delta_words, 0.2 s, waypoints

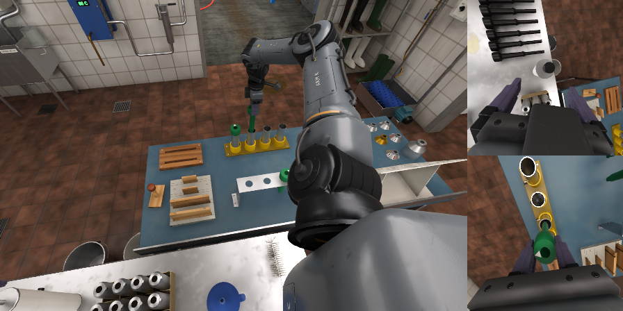R 93 645 741, 0 100 0, 7 0 -100, 38. L -503 509 -10, -38 90 19, 20 -12 97, 94. Base. Head -83 54. Camera 934, 0 80 59, 100 0 0

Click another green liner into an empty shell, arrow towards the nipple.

R down 53 near 1 tipaway 0 close 3 L right 0 B500500500
